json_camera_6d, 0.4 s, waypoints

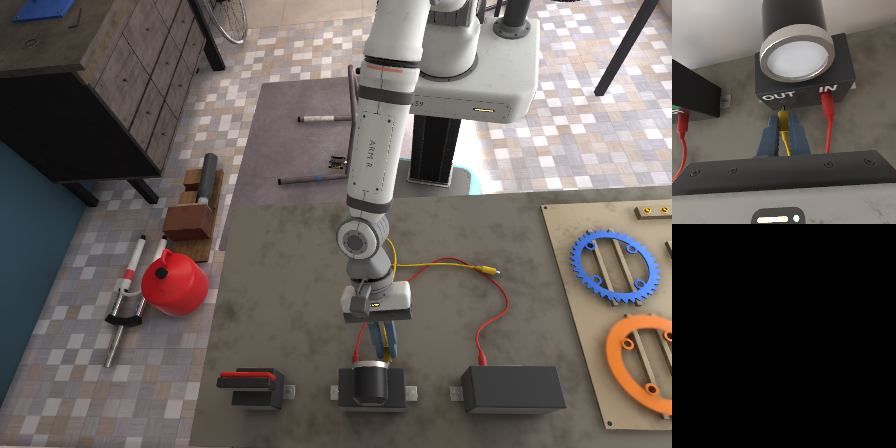R 89 220 682, 21 92 32, -96 13 26, 12. Camera 1635, -12 -51 -85
{"arm": {"position": [0.089, 0.220, 0.682], "rotation": [-0.199, 0.360, -0.912, -0.958, 0.125, 0.259], "gripper": 0.012}}

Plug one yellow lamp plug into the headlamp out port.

{"arm": {"position": [0.088, 0.229, 0.676], "rotation": [-0.192, 0.366, -0.910, -0.957, 0.133, 0.256], "gripper": 0.000}}
